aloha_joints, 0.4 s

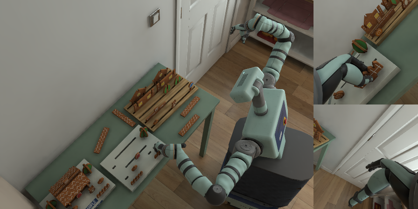R joints 111 122 -36 118 157 -141 111, 379 -411 295, 0 0 -100, 87 -50 0, 81, tips 13 -10 103, 18 89 104, 3 90 105. L joints 109 107 -89 121 94 -48 42, 563 331 50, 10 0 -100, -95 30 -9, 4, tips 12 -31 104, 17 -47 106, 3 -47 106. Torso joints 80. Base. Camera 223 1004 1647, 25 -50 -83, -92 -40 -4
[1.909, 1.863, -1.557, 2.106, 1.641, -0.834, 0.727, 0.05, 0.012, -0.031, 0.104, 0.017, -0.047, 0.106, 0.003, -0.047, 0.106, 1.939, 2.135, -0.622, 2.063, 2.736, -2.465, 1.942, 1.00, 0.013, -0.010, 0.103, 0.018, 0.089, 0.104, 0.003, 0.090, 0.105, 0.080, 0.000, 0.000, 0.000]

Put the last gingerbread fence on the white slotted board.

[1.896, 1.848, -1.561, 2.086, 1.668, -0.829, 0.708, 0.00, 0.013, -0.039, 0.101, 0.018, -0.042, 0.103, 0.003, -0.044, 0.104, 1.939, 2.136, -0.623, 2.063, 2.736, -2.465, 1.942, 1.00, 0.013, -0.010, 0.103, 0.018, 0.089, 0.104, 0.003, 0.090, 0.105, 0.080, 0.000, 0.000, 0.000]
